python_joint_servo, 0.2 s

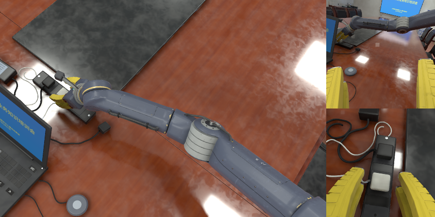R joints 52 32 -38 44 49 -52 -147, 855 -529 64, 65 -17 -74, -25 -97 0, 57. L joints 38 42 -43 104 -71 63 -68, 530 75 269, -4 -99 -13, -95 -1 30, 110. Camera 496 -95 1206, 1 -41 -91, -94 -32 13
right.servo_j([0.911, 0.564, -0.663, 0.771, 0.861, -0.908, -2.571])
right.gripper.move(0.057)
left.servo_j([0.655, 0.732, -0.758, 1.812, -1.241, 1.093, -1.179])
left.gripper.move(0.110)

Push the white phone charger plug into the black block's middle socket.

right.servo_j([0.853, 0.631, -0.646, 0.976, 0.864, -1.034, -2.440])
right.gripper.move(0.097)
